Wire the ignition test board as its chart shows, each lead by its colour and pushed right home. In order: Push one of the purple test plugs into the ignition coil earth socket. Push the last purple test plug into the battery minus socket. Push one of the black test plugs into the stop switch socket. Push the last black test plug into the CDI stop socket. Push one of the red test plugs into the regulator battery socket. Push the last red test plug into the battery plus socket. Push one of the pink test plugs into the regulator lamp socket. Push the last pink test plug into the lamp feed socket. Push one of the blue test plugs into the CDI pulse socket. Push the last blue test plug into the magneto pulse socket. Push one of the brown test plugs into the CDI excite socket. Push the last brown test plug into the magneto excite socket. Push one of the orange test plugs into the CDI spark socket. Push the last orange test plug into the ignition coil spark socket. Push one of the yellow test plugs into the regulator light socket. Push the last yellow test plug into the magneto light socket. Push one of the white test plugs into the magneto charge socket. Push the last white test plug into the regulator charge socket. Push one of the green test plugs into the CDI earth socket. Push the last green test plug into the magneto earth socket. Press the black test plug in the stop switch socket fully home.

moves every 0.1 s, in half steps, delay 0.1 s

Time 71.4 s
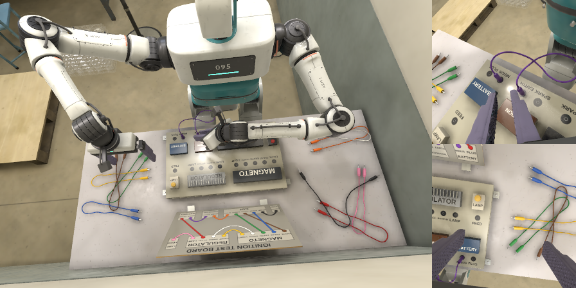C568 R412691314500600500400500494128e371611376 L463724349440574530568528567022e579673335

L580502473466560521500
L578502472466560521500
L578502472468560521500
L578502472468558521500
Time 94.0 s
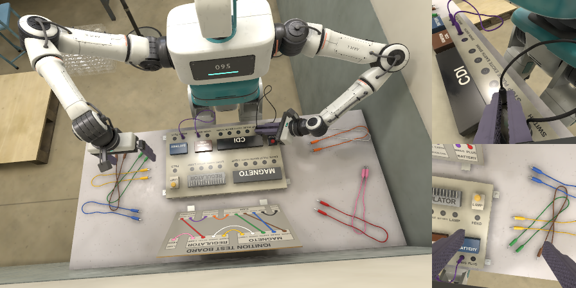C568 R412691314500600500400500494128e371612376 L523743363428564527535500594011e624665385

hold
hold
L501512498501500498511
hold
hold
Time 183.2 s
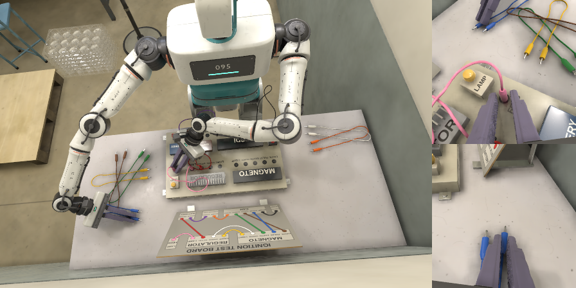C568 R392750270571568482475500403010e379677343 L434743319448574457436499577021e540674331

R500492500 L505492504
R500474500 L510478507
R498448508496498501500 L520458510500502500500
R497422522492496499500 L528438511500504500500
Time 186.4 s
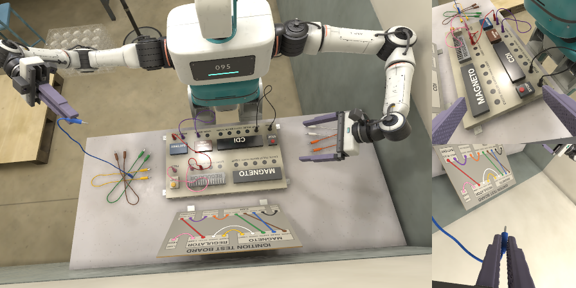C568 R395635325573525437557426537010e356677414 L558701331431570515522500598125e626657392

R591576523487470534500e505510506
R593570519488468532500e499502496
R589568516486466531500e495494488
R587566509487466529500e491484481
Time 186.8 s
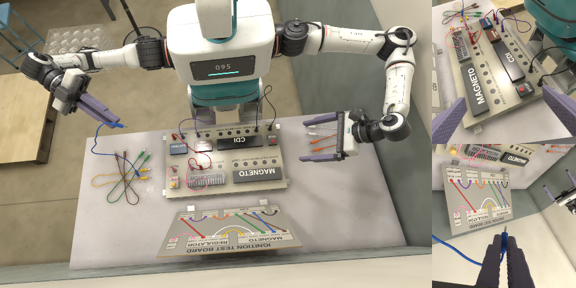C568 R415653330578539451563446556010e357680415 L558701331431570516522500598125e626657392

R591568504487464527500e487472469
R597568497485464527500
R607572492484464524500
R620578492485462522500
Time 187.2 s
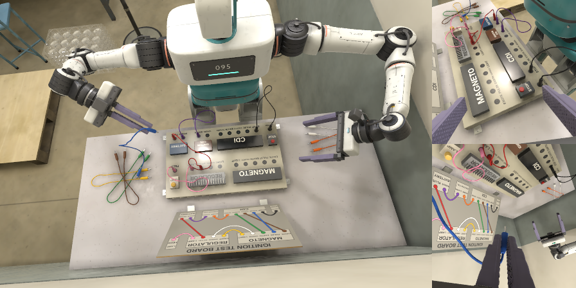C568 R436668331579552467554466577010e354674409 L558701331431571516522500598125e626657392

R628582492486462519500
R632580494486464517500
R635580499487466515500
R640586515488466513500
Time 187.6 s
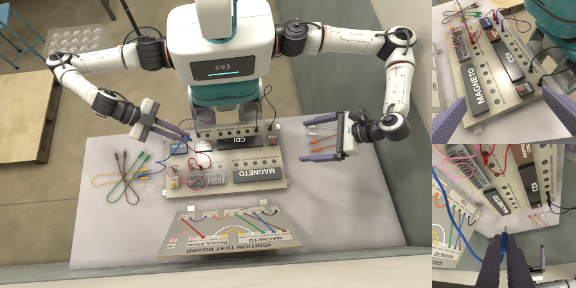C568 R463685329577561485533482593010e353655386 L558701331431571515522500598125e626657392

R644590535488466513500e590458323
R641590564488462511500e611502329
R634588595489460509500e632516347
R612578605489460507500e637520378
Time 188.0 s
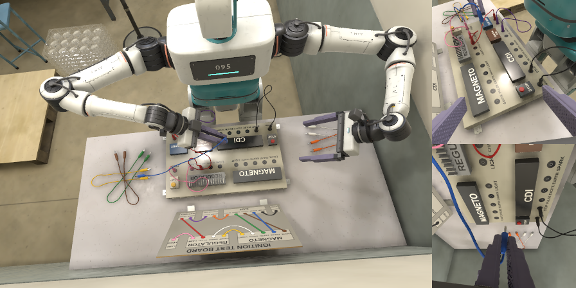C568 R493705337572569500507493600010e371645349 L558701330431571515522500598125e626657392

R584564600490462505500e622524413
R551556579495472503500e590532447
R522556555497482501500
R505554531
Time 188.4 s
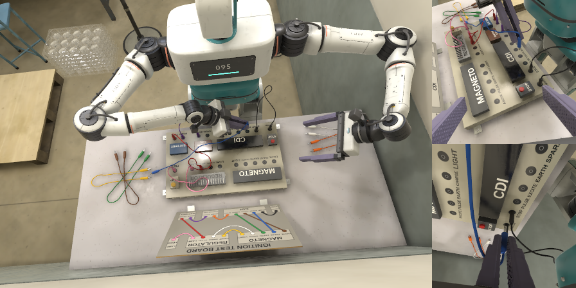C568 R512720358567573515480499598010e397650328 L558701331431571516522500598125e626657392

R501550511500498500500
R500534500
hold
R498502499
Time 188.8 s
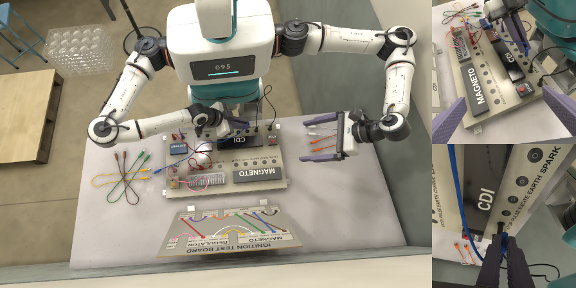C568 R512730362566573517476499597010e400660327 L558701330431570516522500598125e626657392

hold
R500500500
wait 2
R503498499
hold
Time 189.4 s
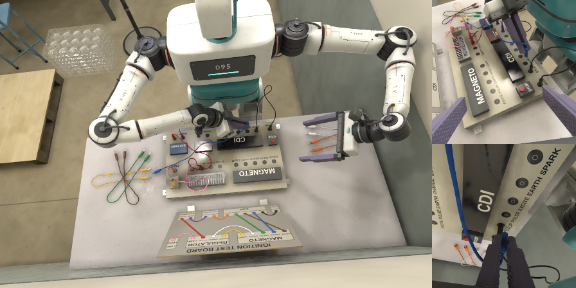C568 R512731362566573517476500597010e399660327 L558701331431570515522500598125e626657392

hold
R500502500
R498512499
R496524499
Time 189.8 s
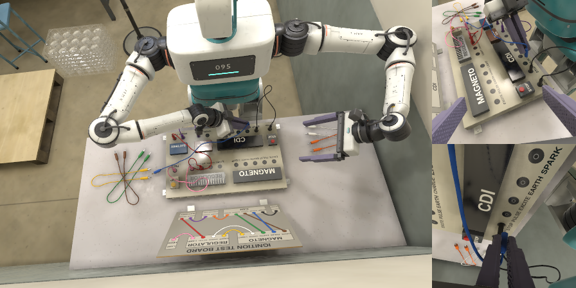C568 R512731362566573517476500597010e400660327 L558701331431570515522500598125e626657392

R497526497
R498522499499500502500e506514500
R500516500e505506497
R500514500e503506499
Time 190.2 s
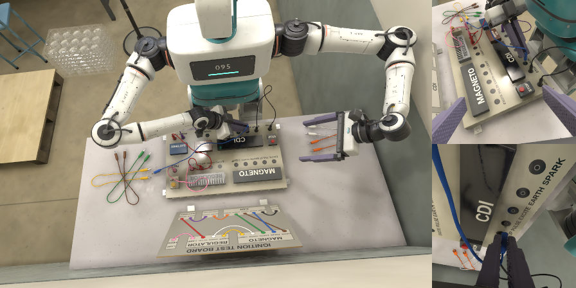C568 R512736362566574517476500597010e400664327 L558701331431570516522500598125e626657392

R500512500e500508500
R500512500e499514502
R500508500e500506500
Re500502500
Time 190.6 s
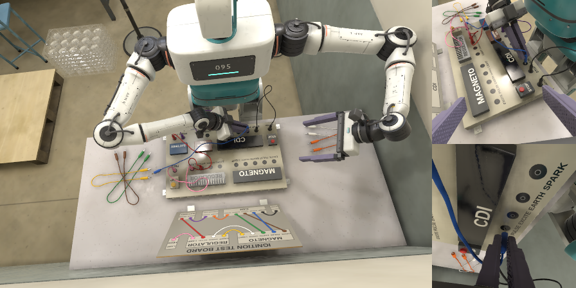C568 R512738362566573517476500597010e400666327 L558701331431570515522500598125e626657392

hold
hold
R498516499499500502500
R496530499498500506500
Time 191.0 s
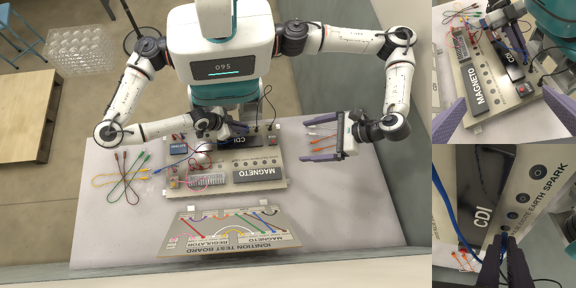C568 R512738362566573517475500597010e400666327 L558701331431570515522500598125e626657392

R494540498
R492544498499502508500e513518498
R492540498499502510500
hold
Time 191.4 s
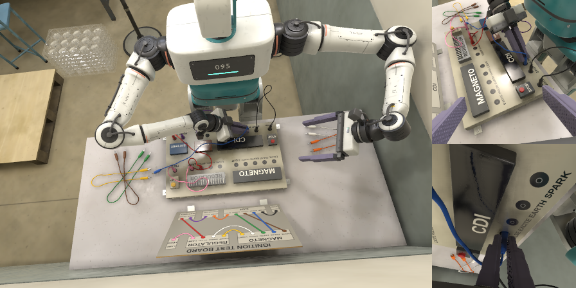C568 R512741362567572517475501597010e400669328 L558701331431571515522500598125e626657392

R494538498
R494534498
R496522499499502508500
R498512499500502506500
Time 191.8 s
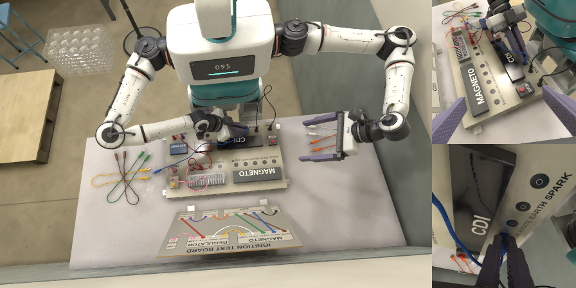C568 R512742362567573516475501597010e400669328 L558701331431570515522500598125e626657392

R500510500
R500510500501500504500
hold
hold
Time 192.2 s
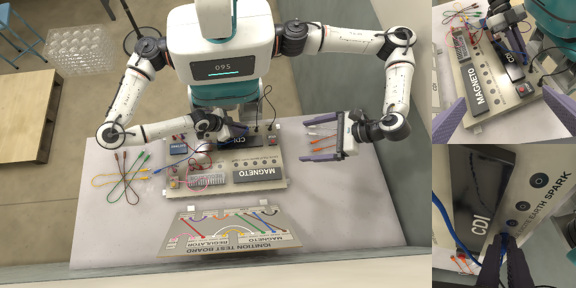C568 R512742362566573516476501597010e400669328 L558701331431570515522500598125e626657392

R498510499501500504511
hold
hold
hold
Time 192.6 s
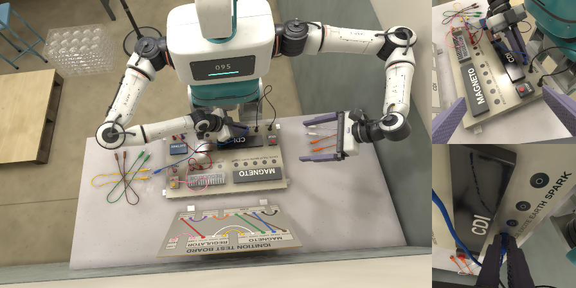C568 R512742362566574516476500597018e400669327 L558701331431570515522500598125e626657392

R500498500
R492484498
R483468495
R475444492499500502500e480432504
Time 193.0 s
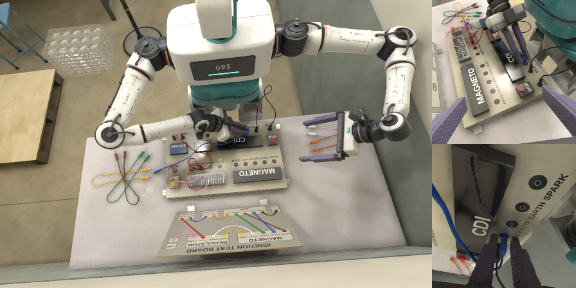C568 R511741361565574517476500597021e400668327 L558701331431570516522500598125e626657392

R468424488498500508500
R454414481495500515500
R439420474491500522500
R415452465487498534500
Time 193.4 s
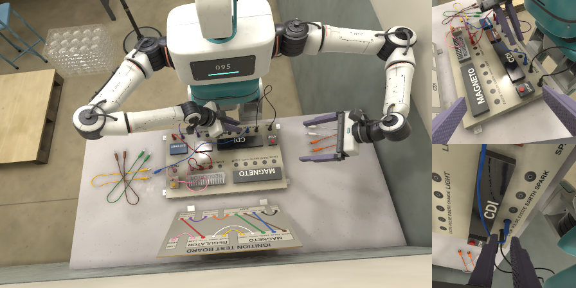C568 R502724358559580514476501597021e395648330 L558701330431570516522500598125e626657392

R392486456486496544500
R382504448487498548500e479446533
R378510447484498550500e489452528
R378508447484498550500e495460523
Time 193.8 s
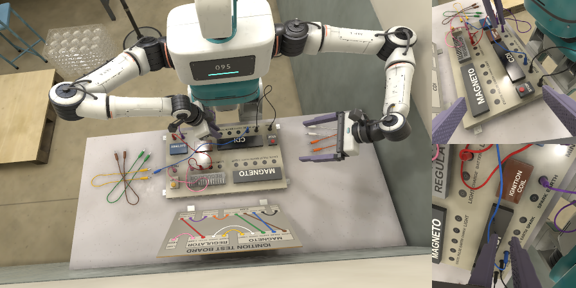C568 R479721348532595505474503596021e388632338 L558701330431570516522500598125e626657392

R376506446486498552500e503466516
R377504444486498552500e507468511
R376504446484498551500e513472506
R376502446484498551500e518478502
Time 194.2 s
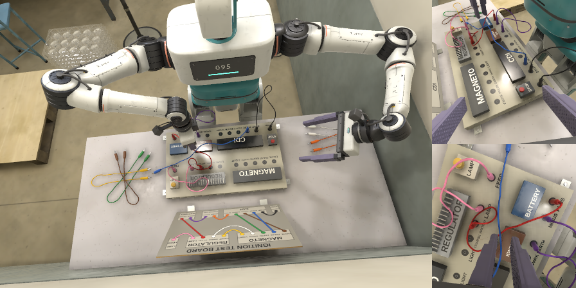C568 R453721337496600495471504596021e387624343 L558701330431570515522500598125e626657392

R377500444486498552500e513494493
R377498444488498553500e500524485
R382500448486498550500e497536482
R403512457489498543500e503536478
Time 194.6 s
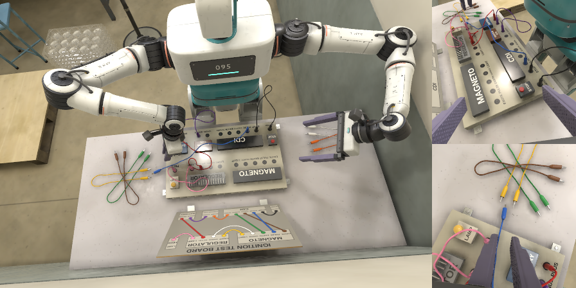C568 R427721326460591485468502595021e387624342 L558701331431570515522500598125e626657392

R426526468492498533500e504544474
R452546479493498521500e508546473
R475562488496500511500e513548473
R489568494498500506500e506562475
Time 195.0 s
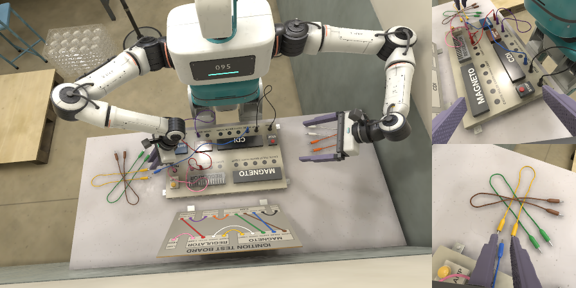C568 R413728320443580480467500594021e387633338 L558701331431570515522500598125e626657392

R496566499e502564480
R500556500e505550485
R502544501e503540490
R500524500e499524497
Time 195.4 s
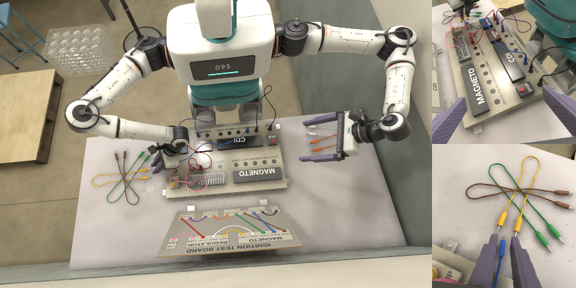C568 R412742319442579480467500594021e389645333 L558701330431570515522500598125e626657392

R500508500e497512501
Re497502501
hold
R500500500501500498500
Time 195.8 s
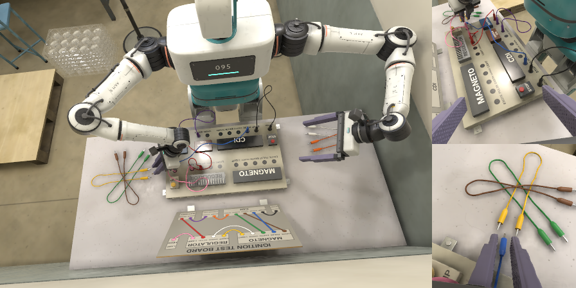C568 R412743319442579480467500594021e389649333 L558701331431570515522500598125e626657392

R499500502503502490500e469506519
R502498501507504479500e441510540
R499506502509504471500
R500514500509504471500e437516553
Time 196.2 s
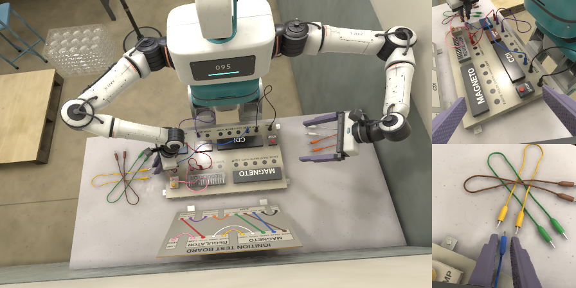C568 R413743319450585483469500595021e382650337 L558701331431570516522500598125e626657392

R502522501505502483500e460528534
R500528500502502494479e489528509
R500518500 Le498498499
R500506500500500500500
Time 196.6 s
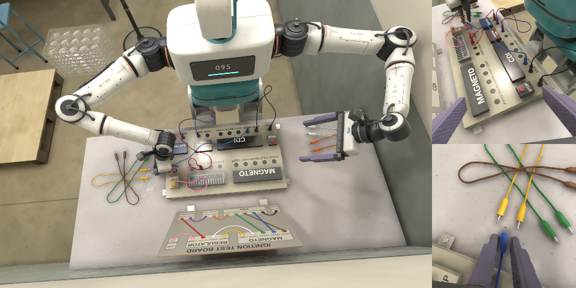C568 R412749320460591487471500596021e374654344 L558701331431570516522500598125e626657392

hold
hold
hold
R500498500
R500482500
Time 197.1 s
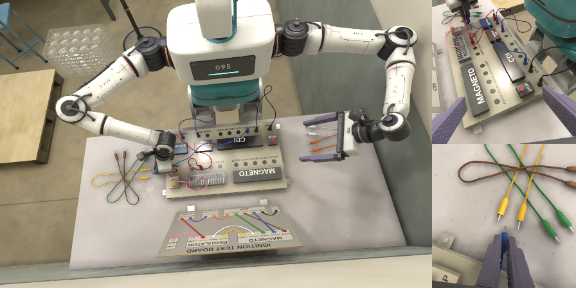C568 R413748320460591487470500595010e374654344 L558701331431570516522500598125e626657392

R506460500
R531438501496504492500
R558424504493508487500
R580422504491510482500
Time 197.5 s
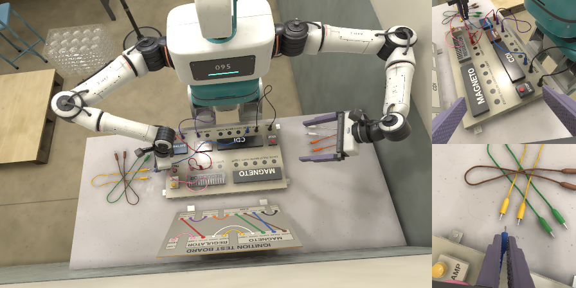C568 R417738320463592486472503596010e373651345 L558701331431570516522500598125e626657392

R597426505490512478500
R611438506488516473500e541468471
R622454507486518466500e545474470
R628472507487520460500e538488472
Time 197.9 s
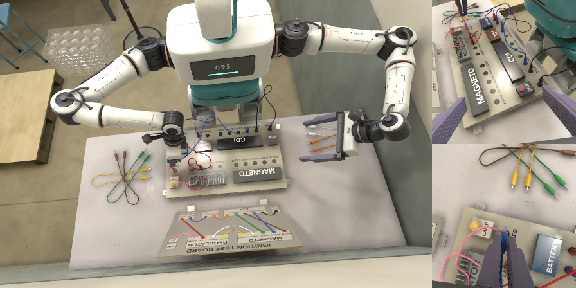C568 R439723321478596481484516597010e380644341 L558701331431570516522500598125e626657392

R632486506489524457500e541502469
R635494505489524455500e548510467
R637494505492524453500
R636492507494524452500
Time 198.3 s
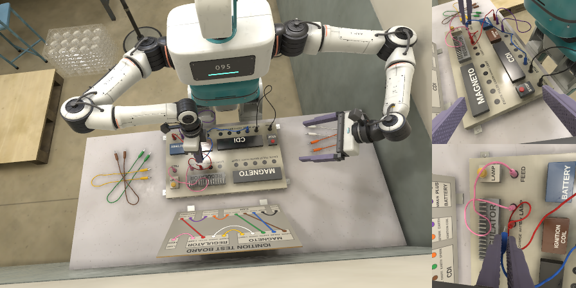C568 R468720323504596474508526596010e390643333 L558701330431570516522500598125e626657392

R636492507494522452500
R637492505496522453500e556532469
R637490505501522452500e561538473
R636488507503520451500e560548477
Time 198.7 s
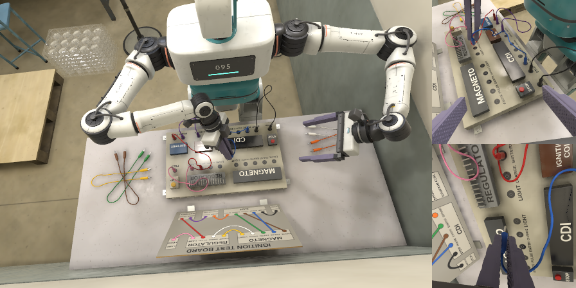C568 R497718324531590468533521592010e403648326 L558701331431571516522500598125e626657392

R632490508505518451500e560558481
R615498507505516458500e554562488
R593514504505512466500e546564494
R556540501501508477500e523566501 Le497496501
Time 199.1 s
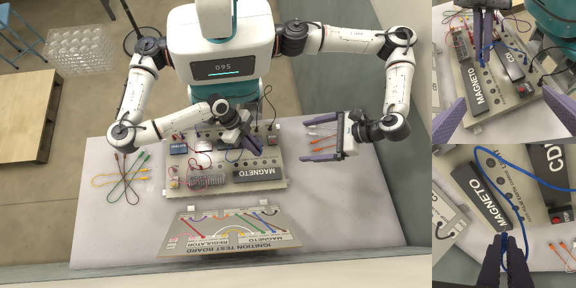C568 R524717326553577466549504587010e416659322 L558701331431570516522500598125e626657392

R523560499499504489500e507558504
R506562500499500496500
R501552498
R499528497
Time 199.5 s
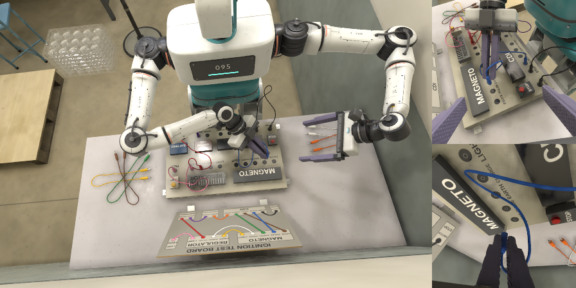C568 R529728327559573465551500586010e420671322 L558701330431570515522500598125e626657392

hold
R500502500
hold
R500502500
R497512501
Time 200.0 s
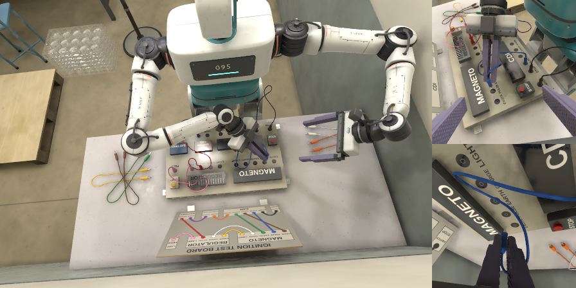C568 R529731326558573465551500586010e420674323 L558701330431570515522500598125e626657392

R496522501501500498500
R496524499
R498522499
R498518499
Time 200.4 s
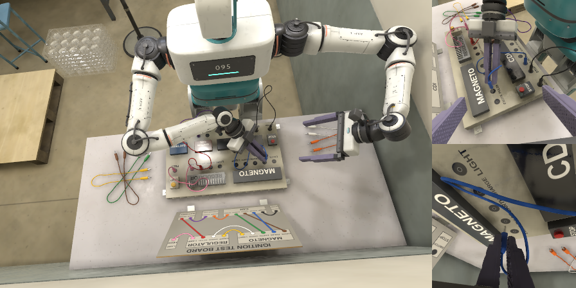C568 R528735326559573465551499586010e419677324 L558701330431570515522500598125e626657392

R500514500
R500512500
R500512500
R500508500
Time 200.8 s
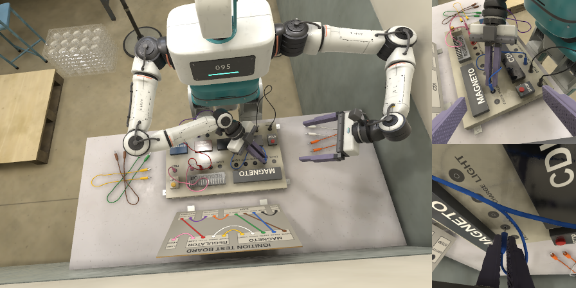C568 R529738326559573465551500586009e418679325 L558701331431570515522500598125e626657392

R499504502500502500500
R499504502e503498499
hold
hold
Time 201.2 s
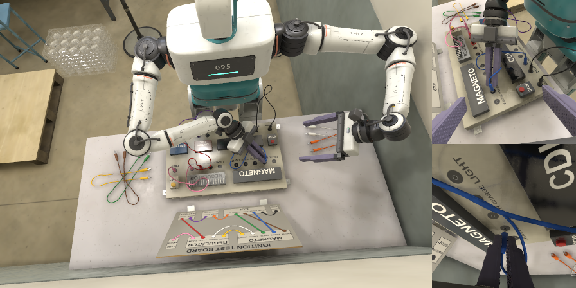C568 R528738326559572464552500585009e419680325 L558701331431570515522500598125e626657392

R497516501503500503500
R497530503503500505500
R494540505505500506500
R492546504506500508500
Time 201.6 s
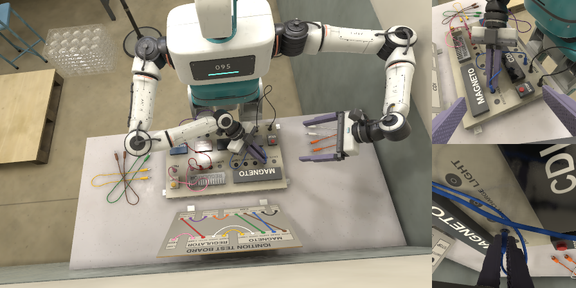C568 R529740326559572464552500586009e419680325 L558701331431570515522500598125e626657392

R492542504
R494540505
hold
R495538503
R497528501506500506500
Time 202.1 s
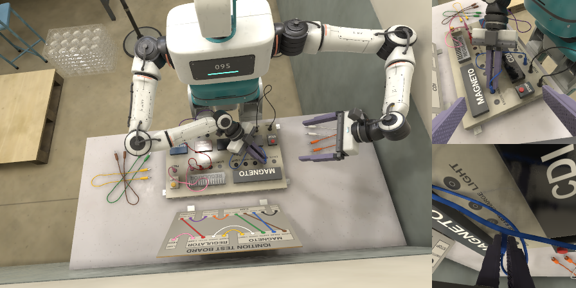C568 R529741326560571464552500586010e418682326 L558701331431571515522500598125e626657392

R497516501505500504500e504498499
R499514502e508492496
hold
hold
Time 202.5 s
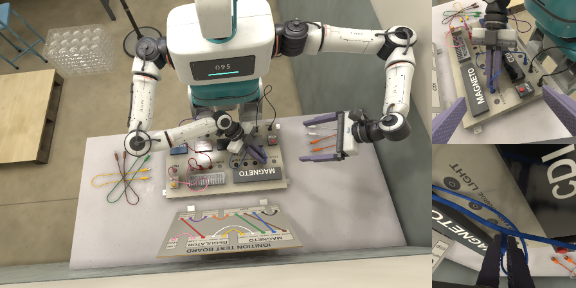C568 R529741326560572464551500586010e418681325 L558701331431570515522500598125e626657392

hold
R499514502503500503511
hold
hold
hold
